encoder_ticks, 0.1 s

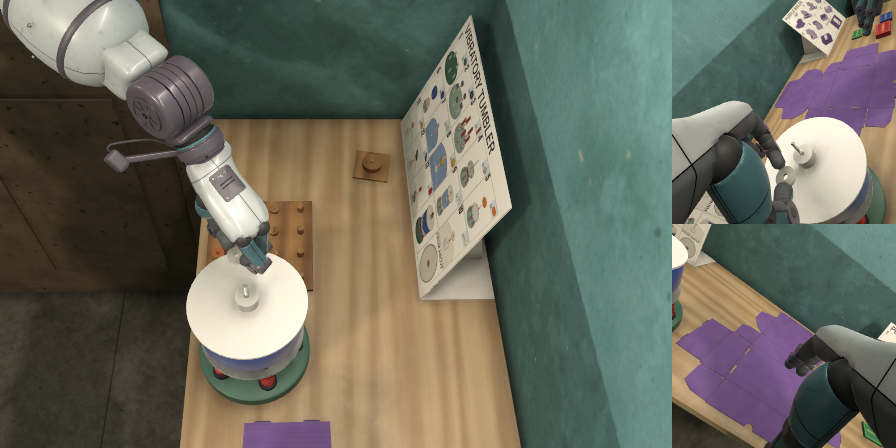R joints 54 42 -37 137 30 -104 55, 564 -149 209, 0 -1 -100, 100 0 0, 119, tips 21 -14 152, 30 130 154, 6 130 154. L joints 130 65 -120 110 98 -36 -9, 691 264 239, 4 -2 -100, -67 74 -4, 9, tips 24 -36 133, 27 -77 136, 9 -55 82. Torso joints 498. Base. Camera 756 -258 1098, 7 55 -83, 100 -8 3
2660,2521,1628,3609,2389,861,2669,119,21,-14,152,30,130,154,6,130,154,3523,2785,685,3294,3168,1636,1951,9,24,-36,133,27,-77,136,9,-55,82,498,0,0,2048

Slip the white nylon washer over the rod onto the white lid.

2661,2521,1629,3610,2389,860,2669,119,21,-14,152,30,130,154,6,130,155,3536,2747,685,3297,3149,1640,2006,0,24,-39,132,27,-73,134,9,-54,82,496,0,0,2048
